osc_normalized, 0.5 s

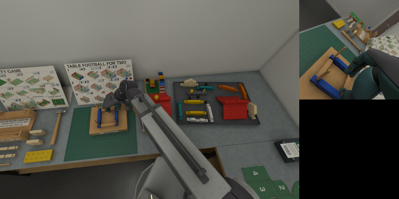R 235 570 165, 5 6 -100, -60 80 2, 32, tips 15 24 122, 23 71 123, 7 71 123, -9 32 78, -18 32 70. Base. Head 29 59. Camera 12 206 895, 45 25 -86, 48 -88 0

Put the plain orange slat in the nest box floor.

[0.441, -0.246, 0.254, -0.010, 0.011, -0.406, 0.30, 0.000, 0.000, 0.000, 0.000, 0.000, 0.000, 0.000, 0.000, 0.000, 0.000, 0.000, 0.000, 0.000, 0.000, 0.000, 0.000, 0.000, 0.000, 0.000, 0.000]
